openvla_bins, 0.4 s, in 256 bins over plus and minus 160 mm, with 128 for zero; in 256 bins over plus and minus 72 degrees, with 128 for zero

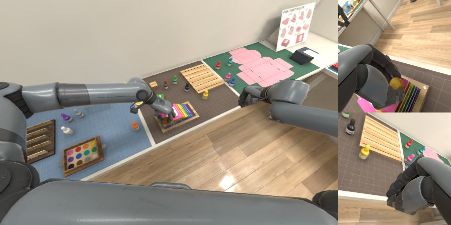R 353 -40 614, -1 55 83, -2 -83 55, 0, tips 16 41 123, 24 52 125, 6 50 124, -13 41 61. L -22 33 652, 3 57 82, -99 -12 11, 18, tips 17 -30 123, 25 -66 125, 6 -65 124, -13 -42 57. Base. Head 4 56. Camera 640, 0 -56 -83

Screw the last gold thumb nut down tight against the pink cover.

128 128 128 128 128 128 0 128 128 128 128 128 128 128 128 128 128 128 128 130 127 128 128 172 192 10 128 128 128 128 128 128 128 128 128 128 128 128 128 128 128 128 128
